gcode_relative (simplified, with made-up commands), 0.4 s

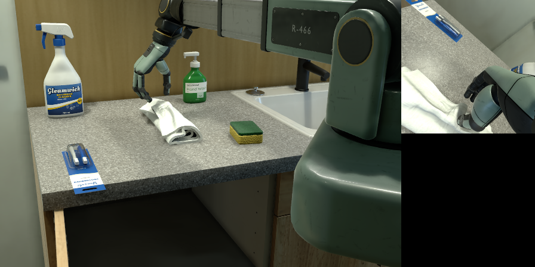R 643 -405 92, -13 -24 -96, 70 67 -26, 36, tips 15 21 124, 21 72 125, 4 72 125, -12 70 122. Camera 56 683 419, 36 -87 -34, -92 -39 2

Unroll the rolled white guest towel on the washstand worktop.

G91 G1 X1.2 Y-0.5 Z-45.2 A0.6 B0.3 C0.0 S37.5
